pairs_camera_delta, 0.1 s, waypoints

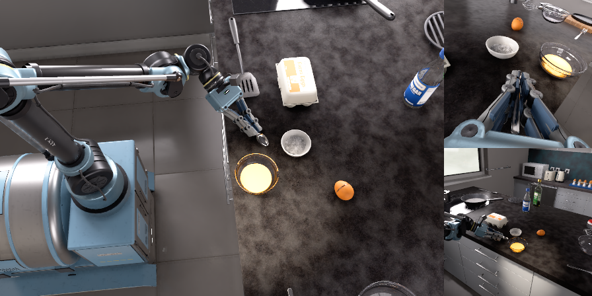R 87 -57 1186, 64 75 15, -70 65 -30, 5. Camera 1980, -2 -44 -90

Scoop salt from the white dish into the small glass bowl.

position x=+1 y=-1 z=+0 rotation rx=+0.1 ry=-0.1 rz=+0.0 grip=+2
